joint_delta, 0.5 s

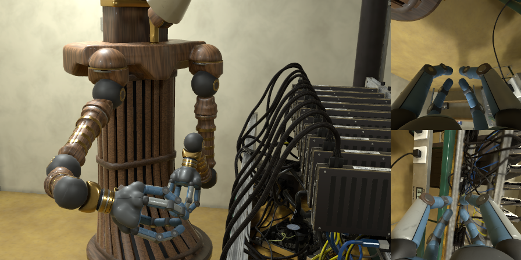R joints 52 62 -43 56 109 -86 -27, 854 -441 851, 40 86 -31, 73 -10 67, 31, tips 0 -25 179, 25 0 179, 0 25 179, -25 0 179. L joints -70 -6 23 140 8 -105 -52, 385 -106 607, 27 -42 -87, 28 89 -35, 28, tips 0 24 179, 24 0 179, 0 -24 179, -24 0 179. Torso joints 61. Camera 1798 -1111 1392, -77 58 -25, 60 80 2

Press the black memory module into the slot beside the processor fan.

done
